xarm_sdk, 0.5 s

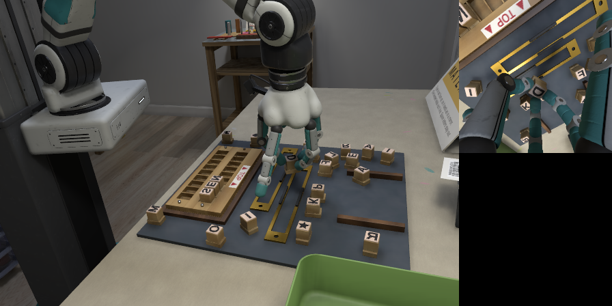R 557 -224 88, 3 13 -99, 98 -22 0, 21, tips 0 -18 147, 109 -35 133, 12 16 147, -11 14 146, -106 -34 135. Base. Camera 523 -822 408, -12 89 -45, 99 8 -10
arm.set_servo_cartesian([557.4, -224.4, 87.7, -179.9, -7.5, 77.2])
arm.set_gripper_position(113)
arm.move_thumb(0.0, -18.4, 146.8)
arm.move_index(108.9, -35.3, 132.7)
arm.move_middle(11.6, 15.5, 146.6)
arm.move_ring(-10.5, 14.4, 145.9)
arm.move_little(-105.8, -34.3, 135.4)
base.move(0.0, 0.0, 0.0)

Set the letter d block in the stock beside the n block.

arm.set_servo_cartesian([507.9, -206.3, 87.0, -180.5, -9.8, 135.1])
arm.set_gripper_position(105)
arm.move_thumb(0.0, -17.7, 145.7)
arm.move_index(109.6, -35.7, 132.0)
arm.move_middle(11.0, 14.1, 145.6)
arm.move_ring(-10.7, 14.4, 145.9)
arm.move_little(-109.8, -35.6, 131.0)
